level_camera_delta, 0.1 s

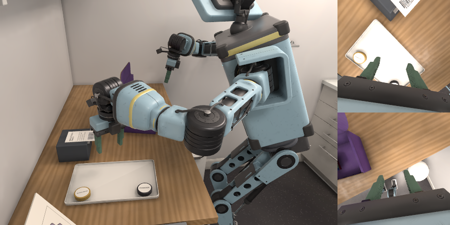R 9 459 1317, -22 98 3, 12 0 99, 51. L -180 487 702, -8 99 10, 77 -1 64, 67. Base. Camera 1409, 2 45 89, 100 -4 0

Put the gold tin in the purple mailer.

L466502445499523501497 B500500500
